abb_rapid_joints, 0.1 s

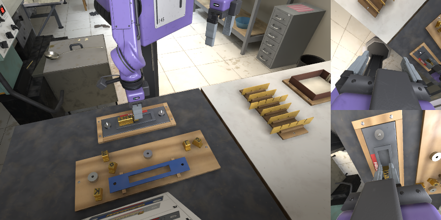R joints 157 4 -29 133 24 -30 -96, 332 -396 46, 0 0 -100, 87 -50 0, 18. L joints 130 3 73 85 102 98 -137, 415 -82 231, 0 0 -100, 0 -100 0, 94. Torso joints 692. Base. Camera 720 -665 526, -48 51 -71, 73 68 -1
T_ROB_R: MoveAbsJ [157.4,4.3,-29.4,133.4,24.4,-29.9,-96.4], vmax, fine, tool0;
T_ROB_R: g_MoveTo 18.1;
T_ROB_L: MoveAbsJ [130.1,2.7,72.9,85.4,101.6,98.1,-136.6], vmax, fine, tool0;
T_ROB_L: g_MoveTo 94.0;
Set_torso [692.1];
Set_base [0.0,0.0,0.0];

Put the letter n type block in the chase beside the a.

T_ROB_R: MoveAbsJ [157.1,4.9,-29.6,133.5,24.1,-29.1,-96.9], vmax, fine, tool0;
T_ROB_R: g_MoveTo 10.3;
Set_base [0.1,0.0,0.0];
